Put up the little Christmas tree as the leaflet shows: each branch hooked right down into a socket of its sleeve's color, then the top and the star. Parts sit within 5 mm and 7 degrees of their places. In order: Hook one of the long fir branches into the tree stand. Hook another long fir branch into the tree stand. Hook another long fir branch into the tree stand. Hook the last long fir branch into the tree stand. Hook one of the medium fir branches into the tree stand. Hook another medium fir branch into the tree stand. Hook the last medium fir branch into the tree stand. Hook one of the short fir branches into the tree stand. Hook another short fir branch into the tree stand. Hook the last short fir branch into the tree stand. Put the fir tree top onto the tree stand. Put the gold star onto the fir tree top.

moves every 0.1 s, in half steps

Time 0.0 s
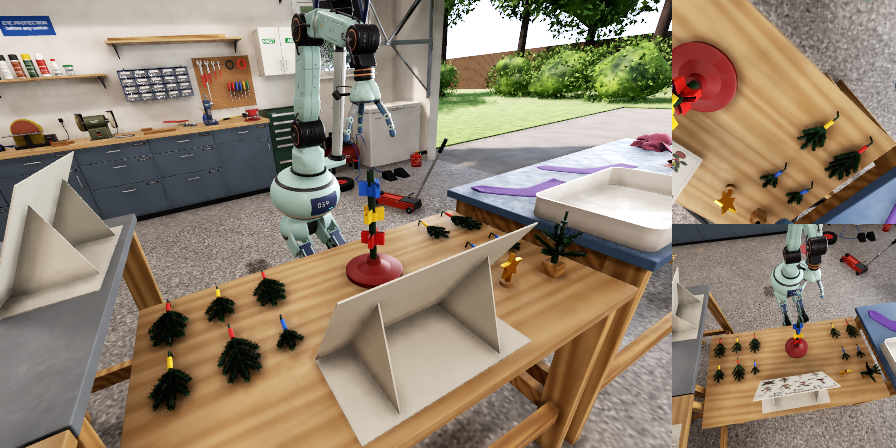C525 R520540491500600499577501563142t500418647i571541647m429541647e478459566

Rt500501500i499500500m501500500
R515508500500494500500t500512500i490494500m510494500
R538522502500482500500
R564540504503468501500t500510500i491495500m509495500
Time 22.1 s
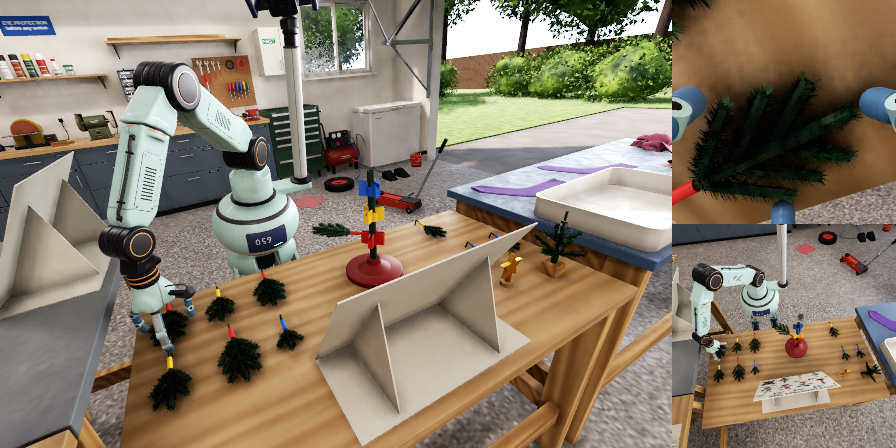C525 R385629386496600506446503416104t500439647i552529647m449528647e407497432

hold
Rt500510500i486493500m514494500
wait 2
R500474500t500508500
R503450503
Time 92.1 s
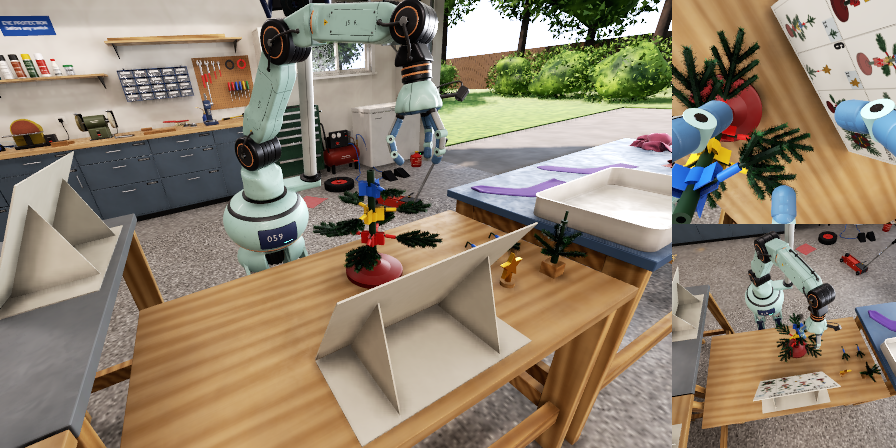C525 R544542414506599488445493417073t500456646i539522647m462522647e470476474

B499529500
B499532501
B500534501
B500535500
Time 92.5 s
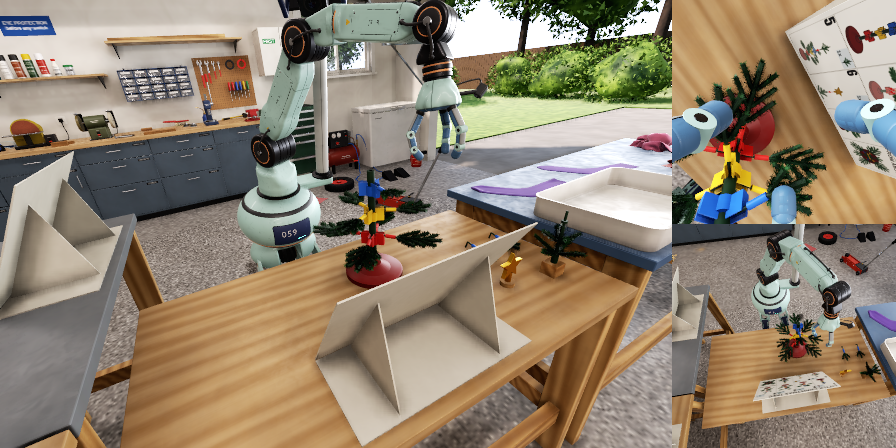C525 R557542421506599488445493417073t500456646i539522647m462522647e482476480

B500536500
B500537500
B500538500
B500538500
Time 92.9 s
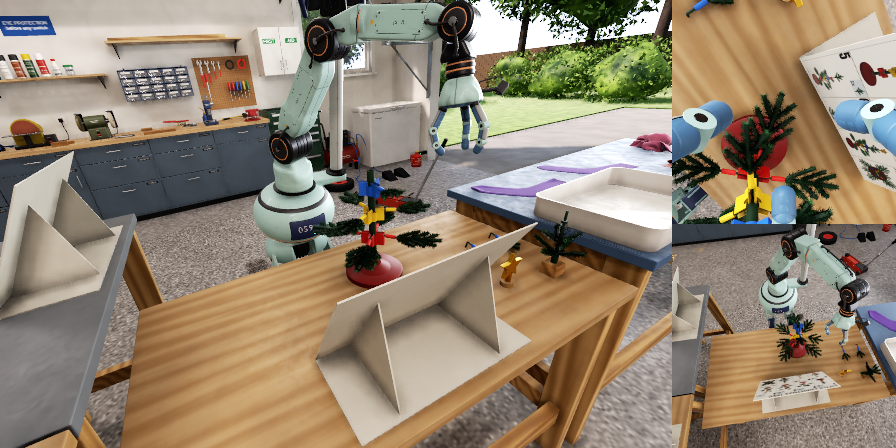C525 R572542428506599488445493417073t500456646i539522647m462522647e497476488

B500538500
B499537500
B499536501
B500535501
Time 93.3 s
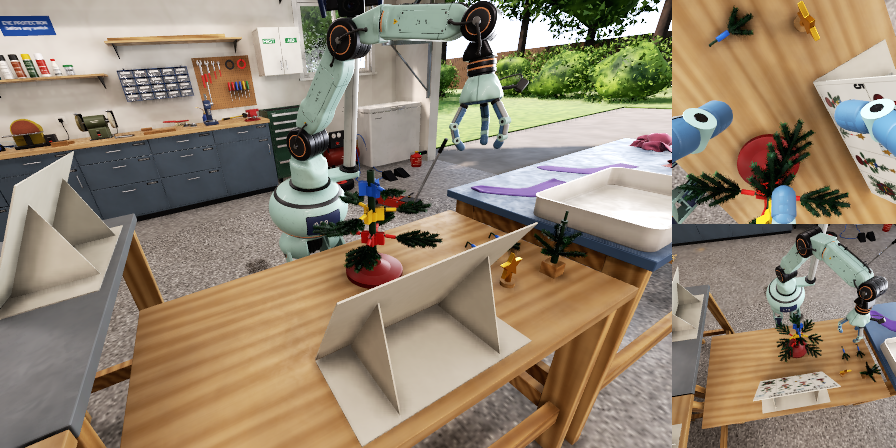C525 R586542436506599488445493417073t500456646i539522647m462522647e511476496

B500533500
B500531500
B500528500
B500525500
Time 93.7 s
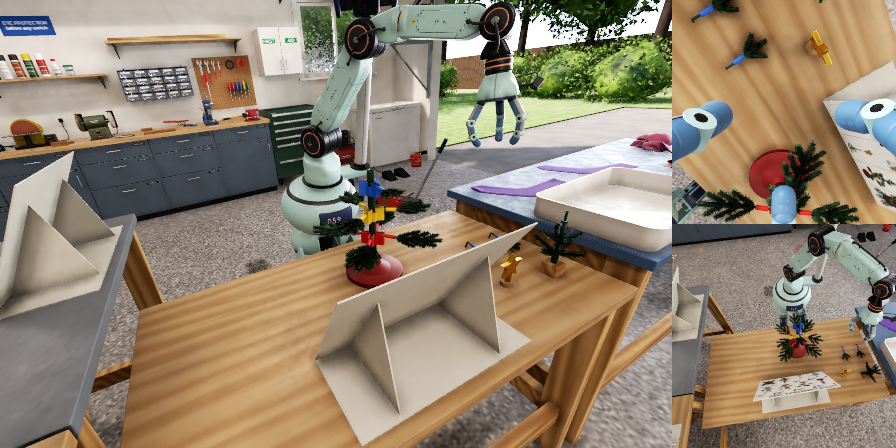C525 R598542442506599488445493417073t500456646i539522647m462522647e524476502

B500522500
B500519500
B500516500
B500513500
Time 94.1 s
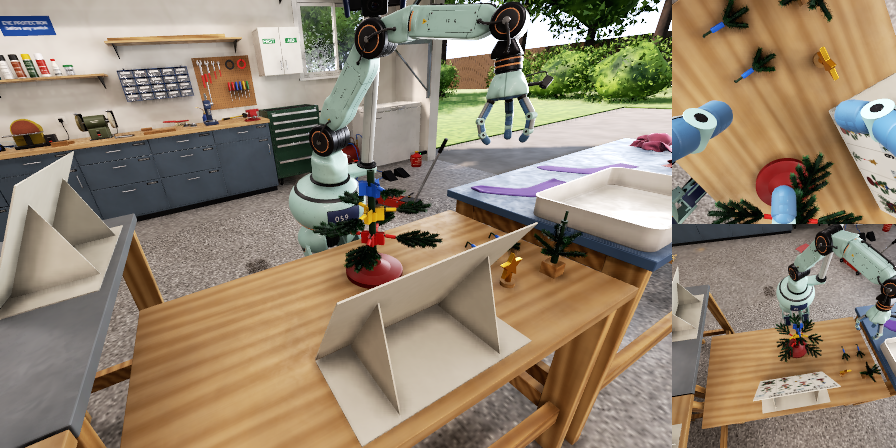C525 R605542446506599488445493417073t500456646i539522647m462522647e531476506

B500509500
B500504500
hold
hold
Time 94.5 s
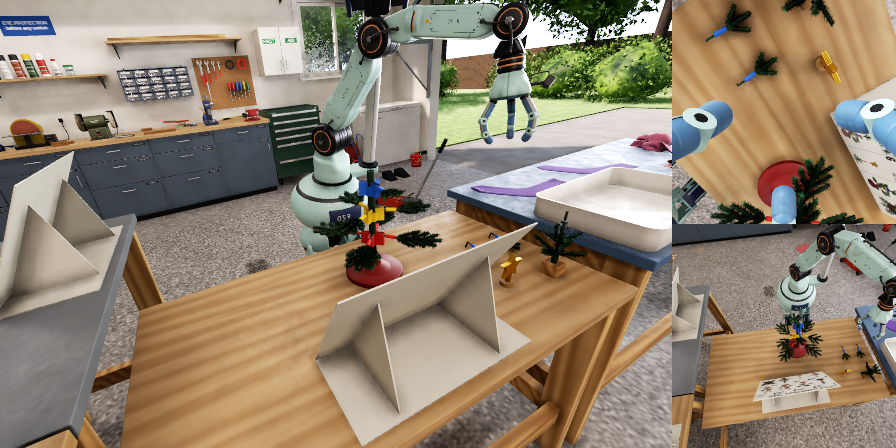C525 R607542447506599488445493417073t500456646i539522647m462522647e533476507

R498524501503500501500
R498554501504498500500
R497584499505496502500
R497606499506496504500
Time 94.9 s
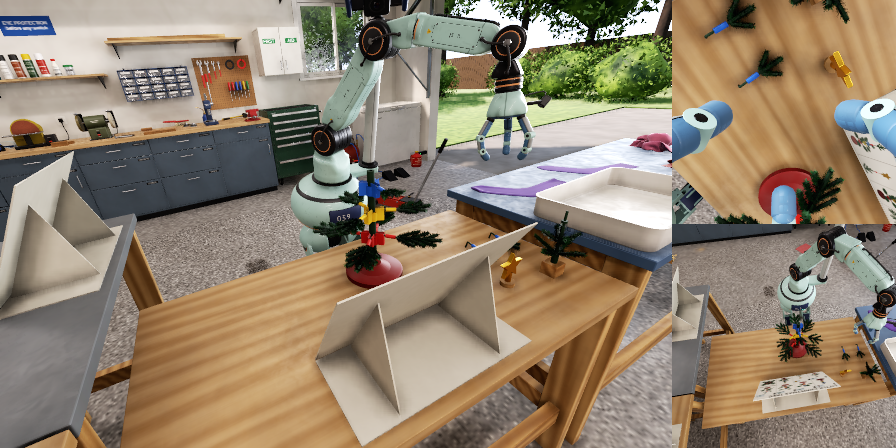C525 R606556447505600491447495415073t500456646i539522647m462522647e534478505

R497618499509498505500
R497620499508498503500
R497620499508496503500
R499618498508496503500
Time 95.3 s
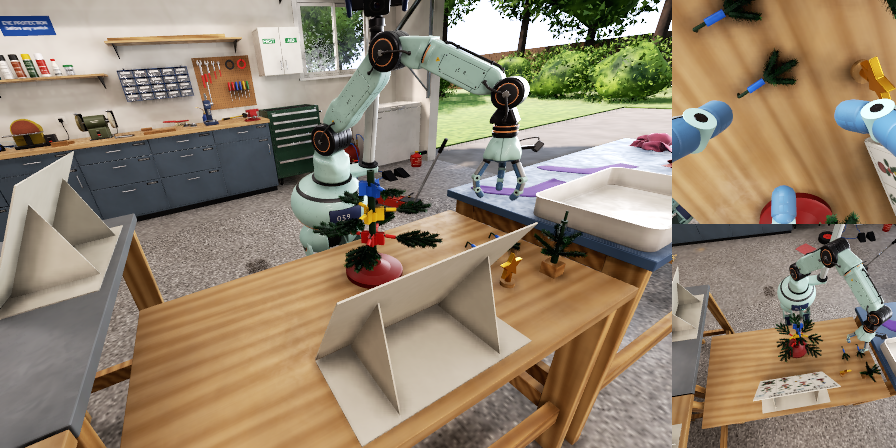C525 R606582447501600498449499414073t500456646i539522647m462522647e541486499

R501620497507498501500
R503620497505498502500
R503618497
R501610497
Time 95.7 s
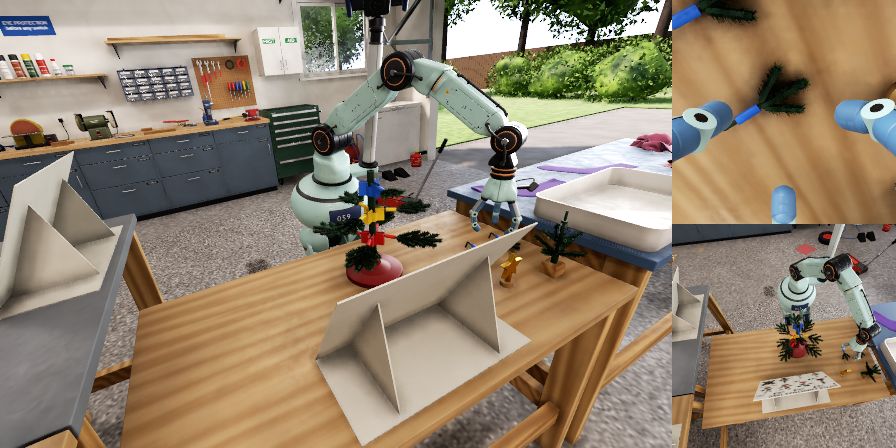C525 R606606446499600501450501413073t500456646i539522647m462522647e548499492

R500590500500500500500
R500564500
R500534500
hold
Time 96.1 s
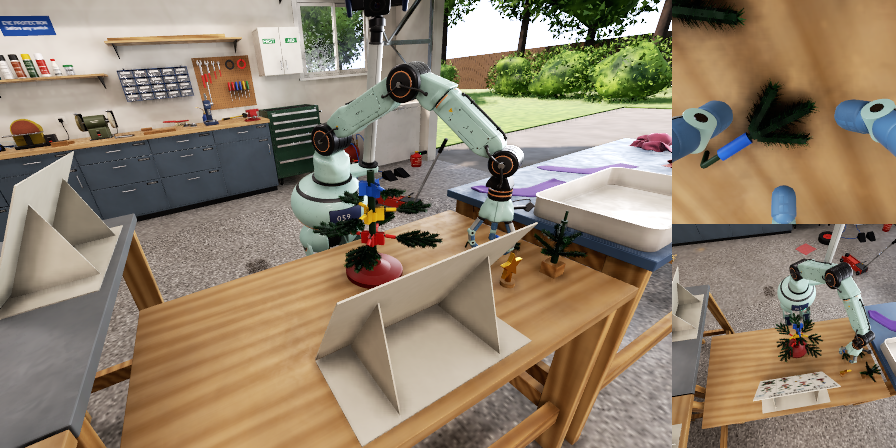C525 R606621446499600502450501413073t500456646i539522647m462522647e552507489

hold
hold
hold
hold
R500518500502500499500
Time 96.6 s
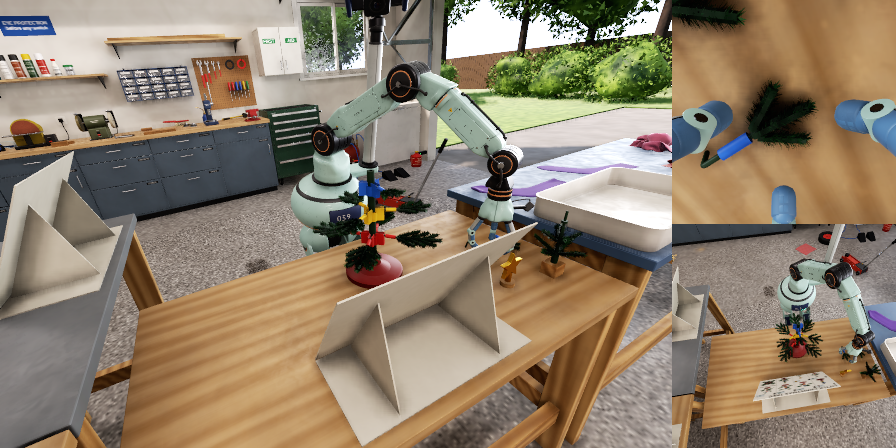C525 R606621446499600501450501413073t500456646i539522647m462522647e552506489

R501536502
R501542502
R502536499
R500522500
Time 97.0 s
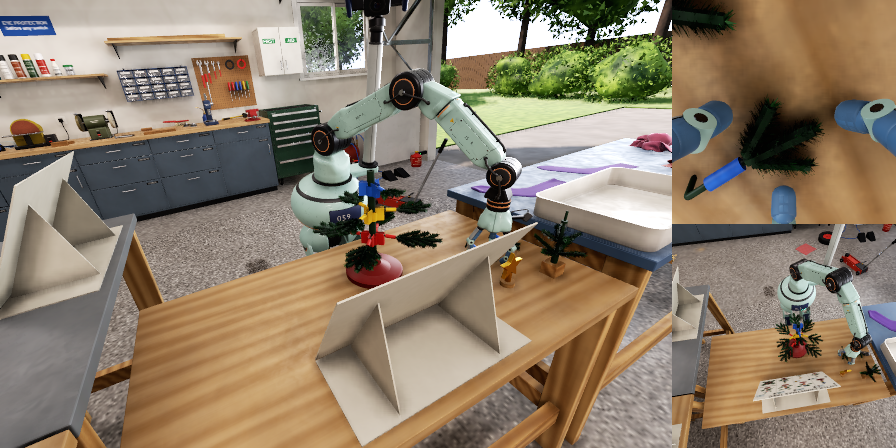C525 R606629446499600502450502413073t500456646i539522647m462522647e554512487

hold
R500500500
hold
Rt500506500i495497500m505497500
Rt500512500i489494500m510494500
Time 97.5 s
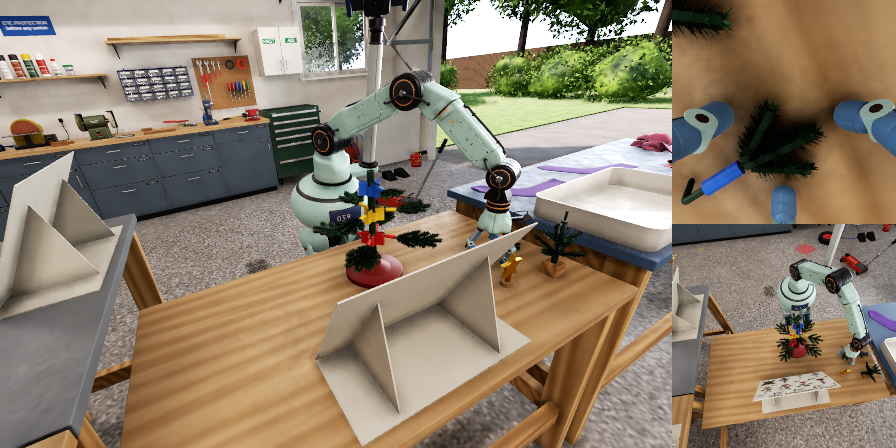C525 R606629446499600502450502413071t500456646i538522647m462522647e554512487

Rt500512500m510494500
Rt500502500i497498499m503498499
Rt500504499i493496498m507496498
Rt500508497i489494496m511494496
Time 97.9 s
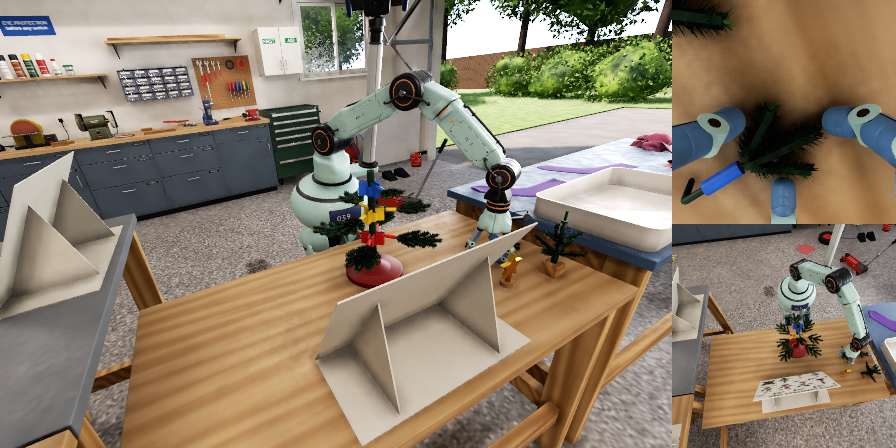C525 R606629446500600502450502413055t500464646i531517646m469517646e554512487

hold
Rt500508498
hold
Ri490494497
hold
R500496500
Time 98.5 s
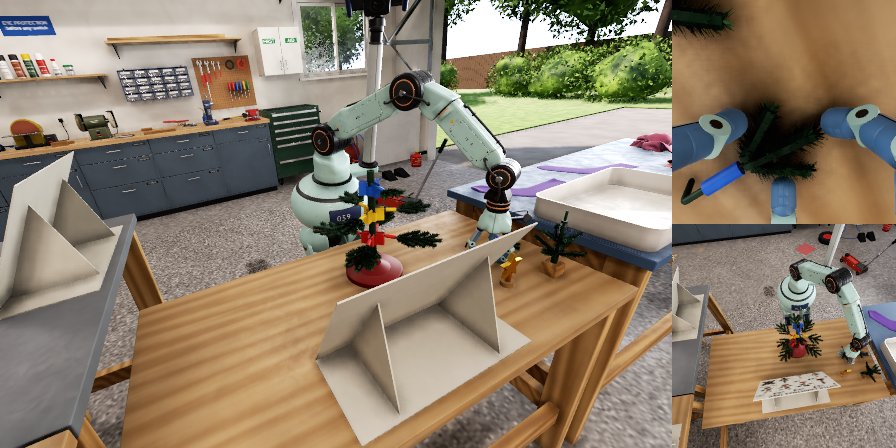C525 R606629446500600502450502413053t500465646i530517646m470517646e554512487

R500474500
R498446501
R493416503502494499500
R483398507501484497500
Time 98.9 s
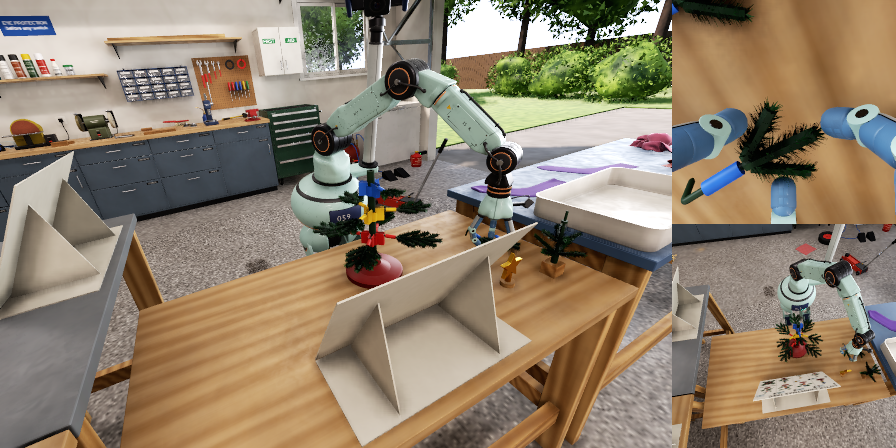C525 R606618446500600502452502412053t500465646i530517646m470517646e551505490

R465396514503466497500
R446402522505450496500
R437412525504440494500
R433420527504438494500
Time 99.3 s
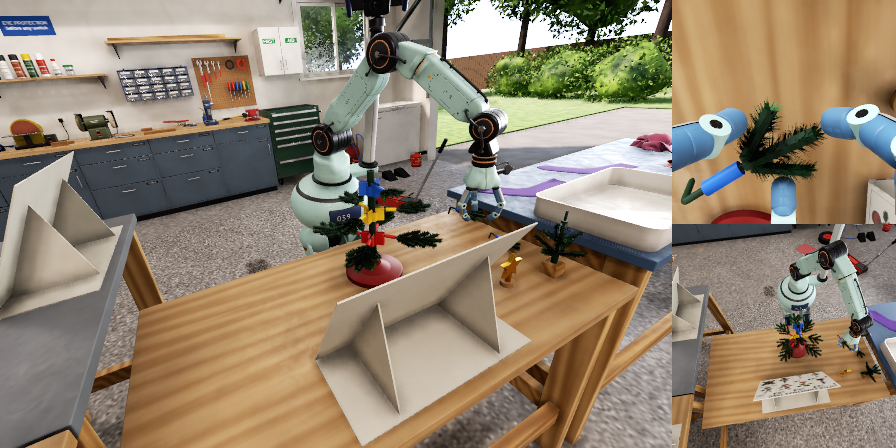C525 R594595451503600505490505401053t500465646i530517646m470517646e539487496

R431426528504436494500
R431432526504436494500
R428434525503436492500
R426434525503436490500
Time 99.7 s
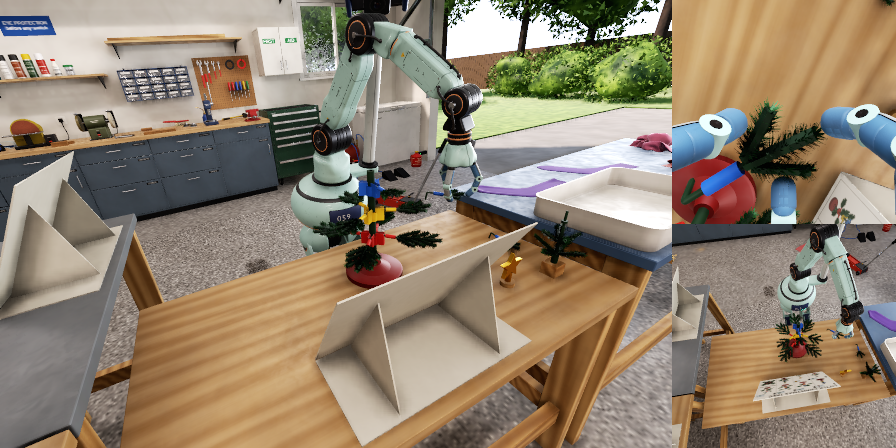C525 R578580457506599509537506407053t500465646i530517646m470517646e525473504

R424436526503436490500
R424440526503436492500
R424442524501438491500
R423442523500438489500
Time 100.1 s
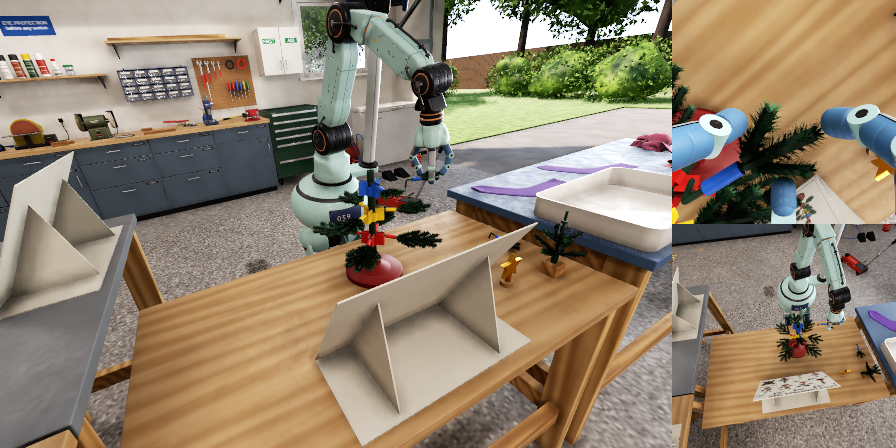C525 R562566462509599512576501435053t500465646i530517646m470517646e511464515

R418442522500436489500
R418444520500436489500
R416448517500438489500
R416456510500442489500
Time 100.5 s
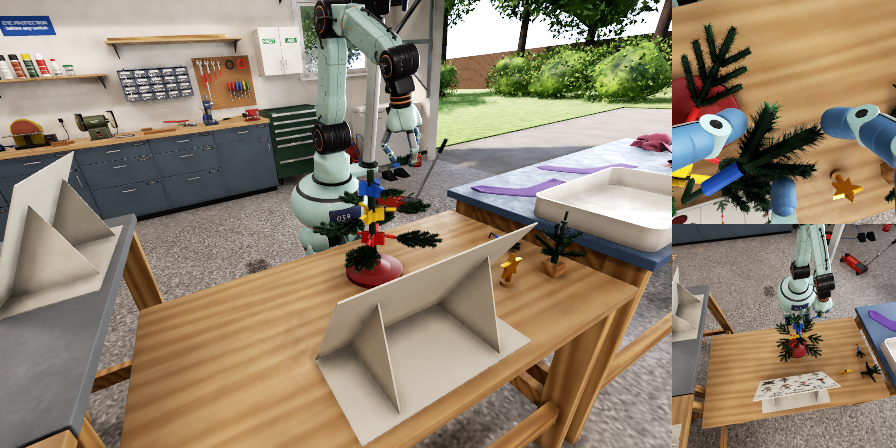C525 R543554466511598516597493477053t500465646i530517646m470517646e501459527

R429474494499458492500
R449492480500476496500
R474500483502488499500
R491500493
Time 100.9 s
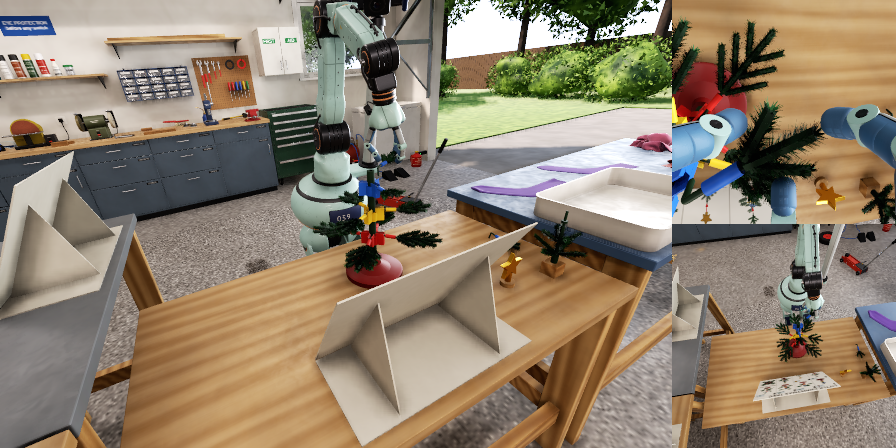C525 R534552464512598518599489493053t500465646i530517646m470517646e499458529

hold
R500500500
hold
hold
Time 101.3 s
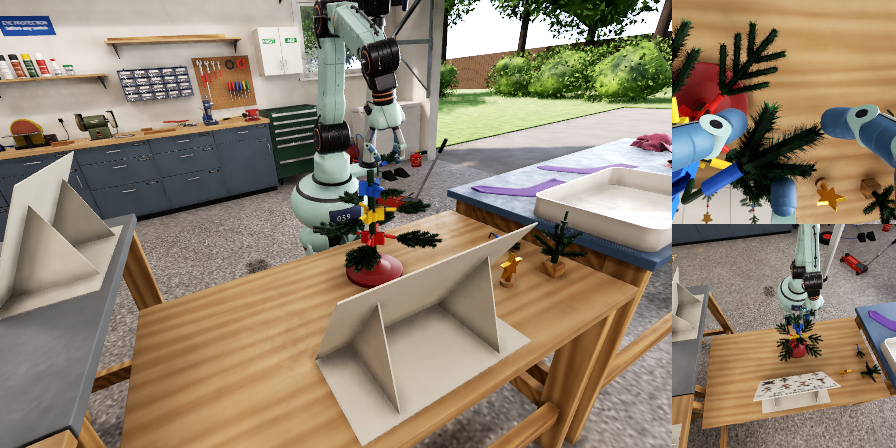C525 R534552464511598518599490493053t500465646i530517646m470517646e500458528

hold
R502500499
hold
Ri491494497m509495498
hold
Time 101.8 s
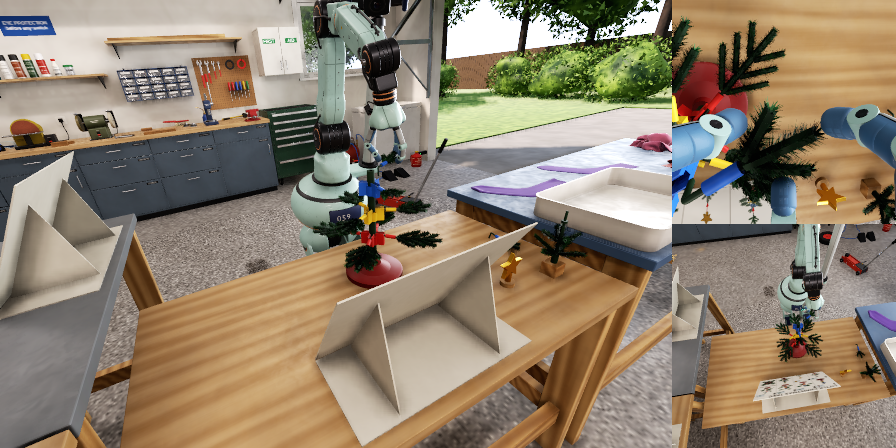C525 R534552463511598518599490493053t500465646i530517646m470517646e500458528

hold
R496500495
R489500489
R488504486
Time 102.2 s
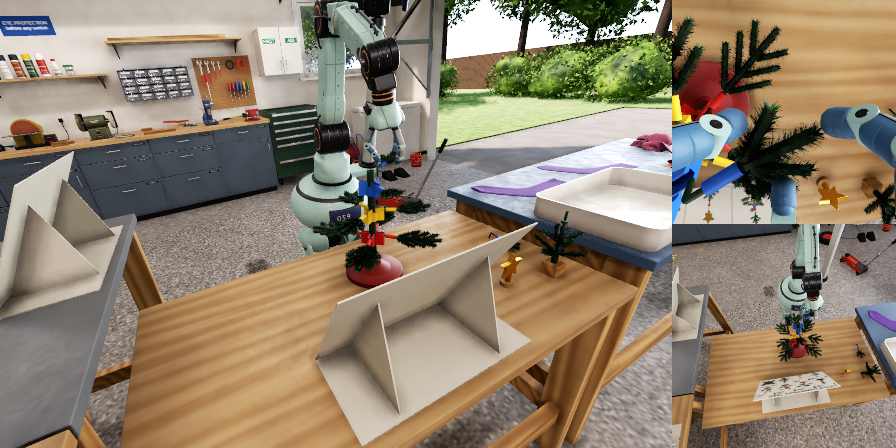C525 R533552462511598518599490493053t500465646i530517646m470517646e500459528

R489508483
R490510487
R494510491498500501500
R497510497
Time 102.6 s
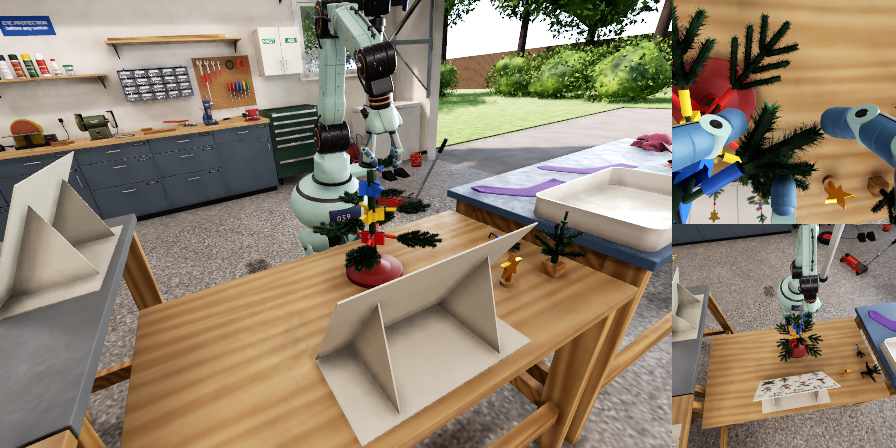C525 R531554460511598518599490493053t500465646i530517646m470517646e500459525

R499510498
R499512498
R500512500
hold
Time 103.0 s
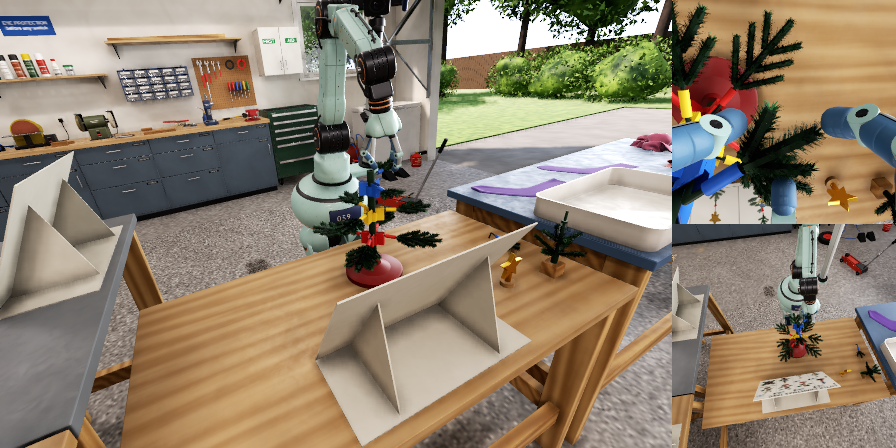C525 R531556459511598518599490493053t500465646i531517646m470517646e501459524

R500502500
hold
hold
R500510500
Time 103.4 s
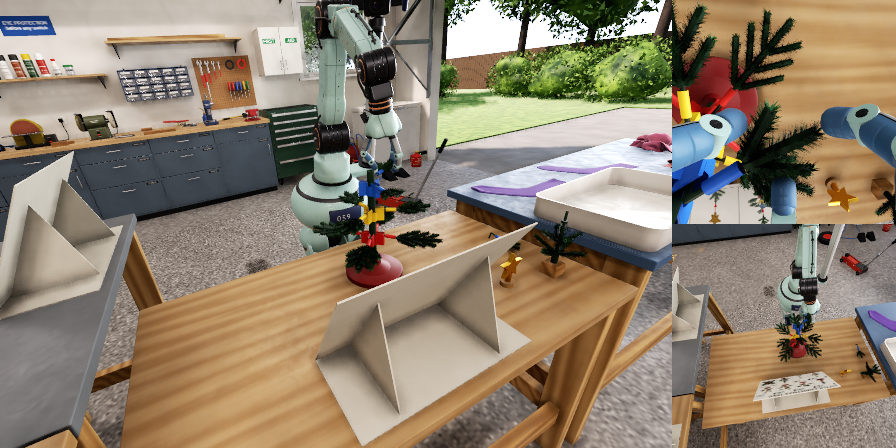C525 R531557459511598518599490493053t500465646i531517646m470517646e501459524

R500520500498500501500
R500526500497500503500
R501524502493500505500
R501514502
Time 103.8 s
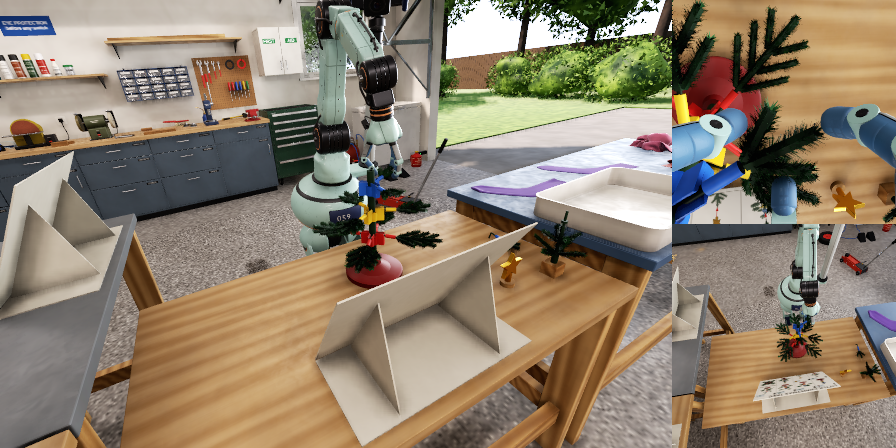C525 R531561459510598516599491493053t500465646i531517646m470517646e501460523

R500504500
hold
Rm508494498
Rt500506498i492495498m506495498
R499502498t500502500i497498500m502498500
R499504498t500499500i501501500m499501500
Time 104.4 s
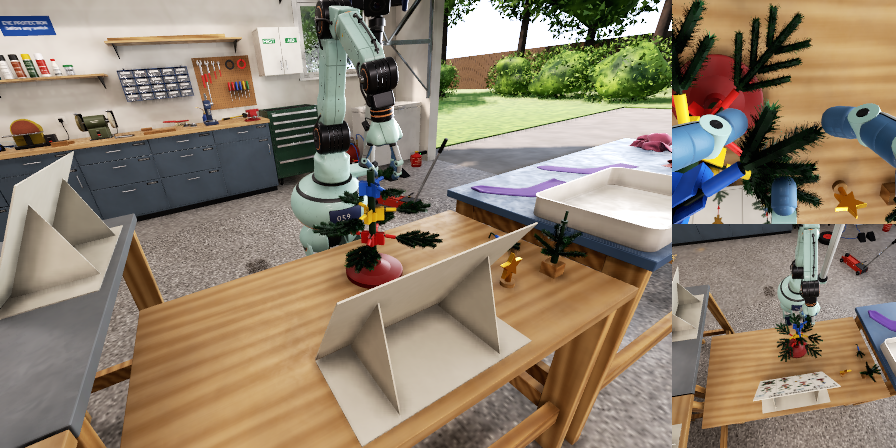C525 R531562460509599514599492493054t500466646i531517647m470517646e501460524

R499502498501500502500t500497500i503501500m497502500
R499496498t500495500i504502500m495503500
R500472500t500491500i506504500m492504500
R503448501499498498500t500493500m494503500
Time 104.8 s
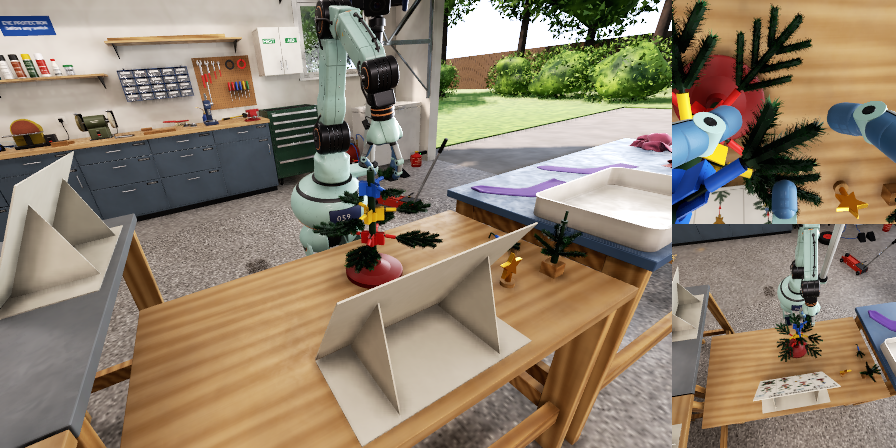C525 R531560459508599515600493493064t500460646i536520647m466520646e501459524

R519444499499488498500i503503500
R539452495497476499500i501501500
R572470491494460496500
R600486490493444494500
